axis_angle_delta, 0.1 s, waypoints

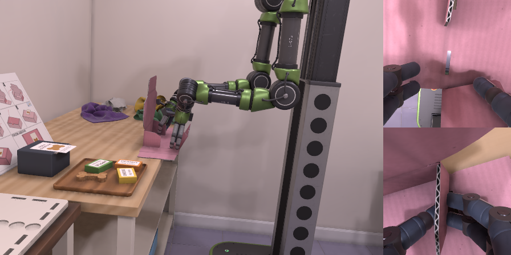R 521 -92 21, 39 0 -92, -18 -98 -8, 0, tips 0 -9 144, 12 6 145, -12 3 143. L 429 114 31, 17 -4 -99, 2 -100 5, 58, tips 0 38 145, 12 -37 146, -12 -37 147. Base. Camera 310 1495 414, 4 -97 -22, -99 -6 8

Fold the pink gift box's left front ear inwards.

right position: -0.1 -0.1 -1.5; rotation: -0.15 0.97 0.17 0.9; thumb: 0.0 2.4 -1.3; index: 0.0 -1.8 -0.9; middle: 0.0 -1.5 -0.7
left position: -1.2 -1.0 -0.4; rotation: 0.37 0.36 0.85 4.9; gripper: 5.8; thumb: 0.0 0.1 0.0; index: 0.0 0.0 0.1; middle: 0.0 0.0 0.1
base: 0.0 -0.1 0.0
